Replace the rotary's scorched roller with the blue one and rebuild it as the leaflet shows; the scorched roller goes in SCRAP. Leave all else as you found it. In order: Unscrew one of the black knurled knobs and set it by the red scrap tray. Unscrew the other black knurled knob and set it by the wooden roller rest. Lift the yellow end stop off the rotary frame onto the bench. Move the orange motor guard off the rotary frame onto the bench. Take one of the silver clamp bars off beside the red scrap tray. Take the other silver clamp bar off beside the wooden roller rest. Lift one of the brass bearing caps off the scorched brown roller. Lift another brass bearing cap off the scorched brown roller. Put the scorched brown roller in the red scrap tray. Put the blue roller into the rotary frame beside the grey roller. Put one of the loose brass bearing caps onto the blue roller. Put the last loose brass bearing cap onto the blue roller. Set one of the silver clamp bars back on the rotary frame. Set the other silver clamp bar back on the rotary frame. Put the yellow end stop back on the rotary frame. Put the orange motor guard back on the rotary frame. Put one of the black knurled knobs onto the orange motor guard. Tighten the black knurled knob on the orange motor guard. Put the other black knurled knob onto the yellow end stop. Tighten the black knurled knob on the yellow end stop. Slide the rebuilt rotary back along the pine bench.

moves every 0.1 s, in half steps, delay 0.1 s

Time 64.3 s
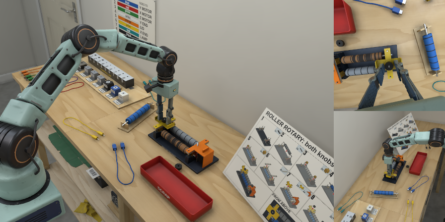C534 R501700529499600500424499564030e436598479

hold
hold
R500500500
hold
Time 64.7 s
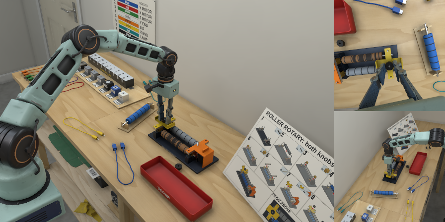C534 R501701529499600500424499564027e437598479

hold
R500500500500452500500
R500500500500406500500
R500500500502392501500
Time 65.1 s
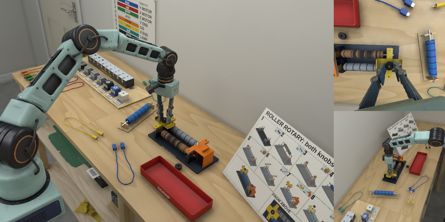C534 R501700529499600500410499543027e437597479

R500500500502392501500
R500500500500390500500
R501500498502390501500
R501500498502390501500
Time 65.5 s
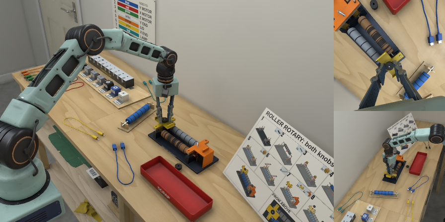C534 R501700529500600500404500473027e441595475

R501500498500390500500
R501500498500390500500
R501502498500390500500
R501502498500390500500
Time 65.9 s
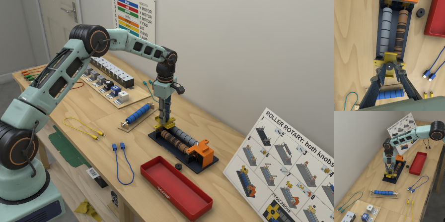C534 R501700529500600501465500406027e446593471

R501502498500390500500
R503502499500390500500
R503502499499388502500
R503502499499390502500
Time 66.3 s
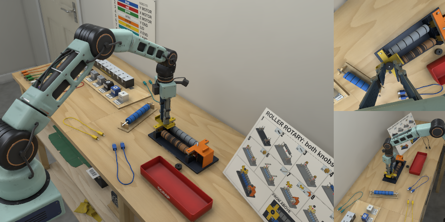C534 R501700529500600501546501411027e450592467

R503502499500390500500
R503502499502390501500
R503502499502390501500
R503502499502390501500
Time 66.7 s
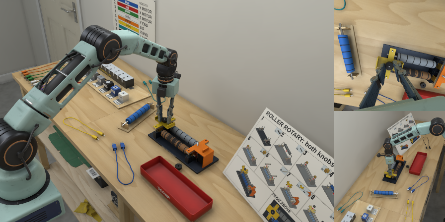C534 R501700529499600500594501465027e455593464

R503502499502390501500
R502502501500390500500
R502502501500390500500
R502502501500388500500
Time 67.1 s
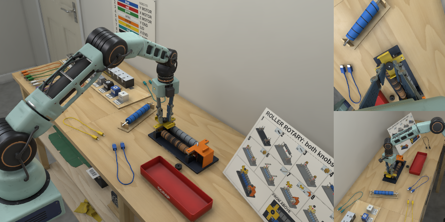C534 R501700529499600500589500545027e460594460

R500504500502390501500
R500504500502390501500
R500504500500388500500
R500504500500388500500
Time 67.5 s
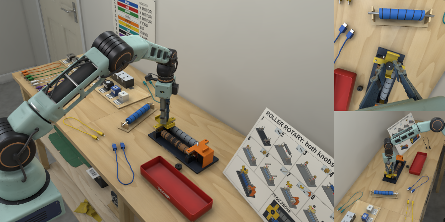C534 R501700529499600500516500599027e464596457

R500504500502390501500
R500504500500392500500
R500504500500394500500
R500504500500410500500
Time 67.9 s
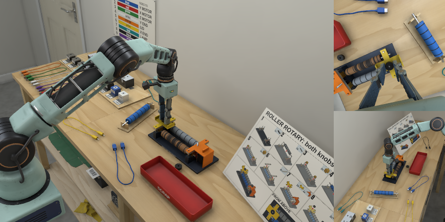C534 R501700529500600500438499578027e468598453

R500504500500430500510
R500504500500460500500
hold
hold
